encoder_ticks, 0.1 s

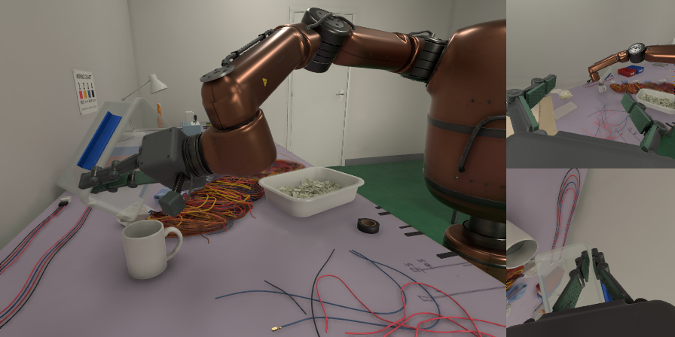R joints 90 52 -111 46 -137 71 -31, 787 -654 220, 32 -91 -27, 76 8 65, 9. L joints 39 49 -4 107 -67 56 -58, 552 104 475, 31 -95 -7, -89 -26 -38, 138. Torso joints 391. Camera 1030 -198 373, -81 -50 -29, -52 85 -1
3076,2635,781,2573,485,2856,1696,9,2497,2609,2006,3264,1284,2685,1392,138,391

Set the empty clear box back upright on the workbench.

3092,2697,849,2554,607,2817,1578,0,2497,2609,2007,3264,1284,2685,1393,138,391
